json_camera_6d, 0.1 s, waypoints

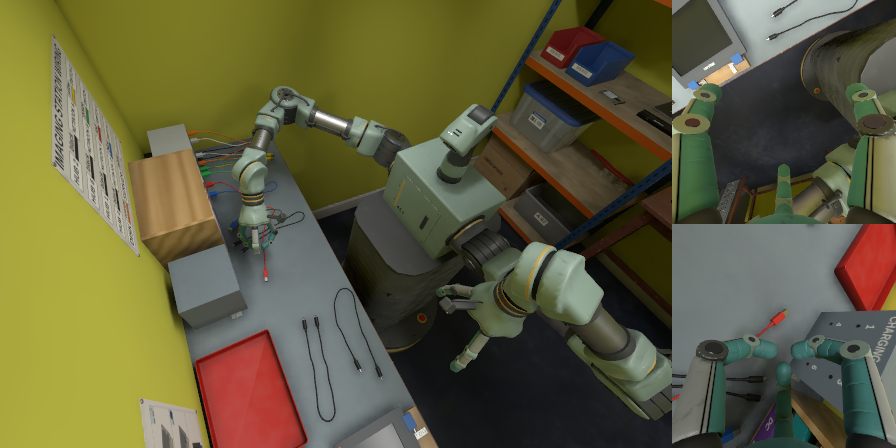R -234 78 928, 0 92 39, -77 25 -59, 18, tips 0 -17 133, 14 9 133, -15 8 133. L 262 203 605, -9 56 82, -49 -74 45, 142, tips 0 82 147, 71 -41 147, -71 -41 147. Base. Camera 1714, 9 -56 -82
{"right": {"position": [-0.234, 0.078, 0.928], "rotation": [0.643, 0.295, -0.706, -0.765, 0.250, -0.593], "gripper": 0.018, "thumb": [0.000, -0.017, 0.133], "index": [0.014, 0.009, 0.133], "middle": [-0.015, 0.008, 0.133]}, "left": {"position": [0.262, 0.203, 0.605], "rotation": [-0.864, 0.367, -0.344, -0.495, -0.740, 0.455], "gripper": 0.142, "thumb": [0.000, 0.082, 0.147], "index": [0.071, -0.041, 0.147], "middle": [-0.071, -0.041, 0.147]}, "base": [0.000, 0.000, 0.000]}

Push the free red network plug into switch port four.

{"right": {"position": [-0.222, 0.098, 0.927], "rotation": [0.673, 0.271, -0.688, -0.739, 0.280, -0.613], "gripper": 0.019, "thumb": [0.000, -0.018, 0.132], "index": [0.015, 0.008, 0.133], "middle": [-0.015, 0.008, 0.133]}, "left": {"position": [0.262, 0.203, 0.605], "rotation": [-0.865, 0.369, -0.341, -0.494, -0.744, 0.450], "gripper": 0.142, "thumb": [0.000, 0.082, 0.147], "index": [0.071, -0.041, 0.147], "middle": [-0.071, -0.041, 0.147]}, "base": [0.000, 0.000, 0.001]}
